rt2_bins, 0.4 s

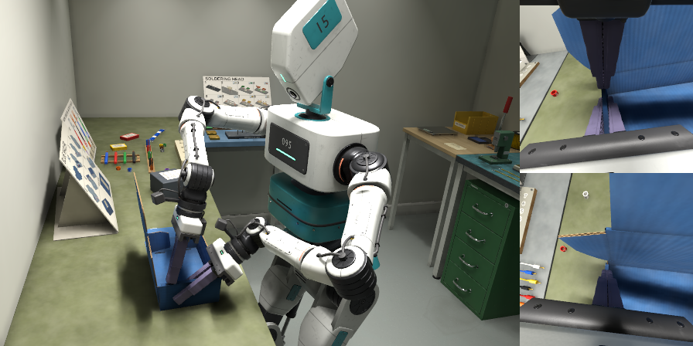R 519 110 910, 28 8 -96, -19 -97 -13, 0. L 504 116 854, 79 -13 -60, -17 -99 -1, 9. Base. Camera 819 1014 1564, -47 -80 -36, -87 48 6

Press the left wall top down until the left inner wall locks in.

0 128 128 128 128 128 128 247 132 128 128 128 126 128 207 128 128 128
